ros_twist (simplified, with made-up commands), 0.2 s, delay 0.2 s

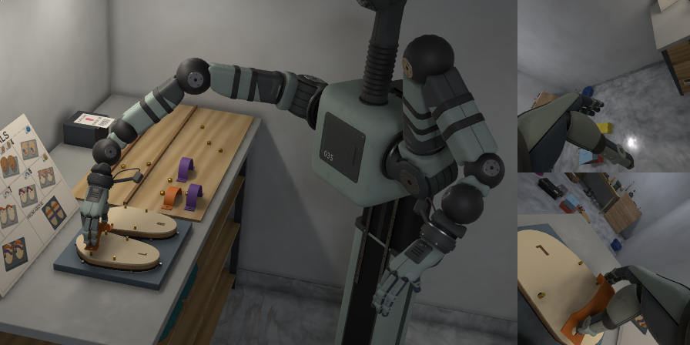R 614 -297 79, 1 0 -100, 69 72 1, 71, tips 13 -4 104, 20 79 105, 5 79 105, -8 36 47. L 327 416 297, -1 -1 -100, -100 -1 1, 81, tips 13 10 103, 18 -89 104, 3 -90 105, -11 -90 102. Base. Camera 1121 1049 1051, -52 -71 -48, -83 54 9

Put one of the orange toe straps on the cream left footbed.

right_twist: {linear: {x: 0.002, y: 0.000, z: -0.026}, angular: {x: 0.02, y: 0.00, z: 0.00}}
right_gripper: {position: 0.056}
right_thumb: {thumb_x: 0.000, thumb_y: 0.000, thumb_z: 0.000}
right_index: {index_x: 0.000, index_y: 0.000, index_z: 0.000}
right_middle: {middle_x: 0.000, middle_y: 0.000, middle_z: 0.000}
right_ring: {ring_x: 0.000, ring_y: 0.000, ring_z: 0.000}
left_twist: {linear: {x: -0.001, y: -0.002, z: 0.001}, angular: {x: 0.00, y: 0.00, z: 0.00}}
left_gripper: {position: 0.081}
left_thumb: {thumb_x: 0.000, thumb_y: 0.000, thumb_z: 0.000}
left_index: {index_x: 0.000, index_y: 0.000, index_z: 0.000}
left_middle: {middle_x: 0.000, middle_y: 0.000, middle_z: 0.000}
left_ring: {ring_x: 0.000, ring_y: 0.000, ring_z: 0.000}
cmd_vel: {linear: {x: 0.000, y: 0.000}, angular: {z: 0.00}}
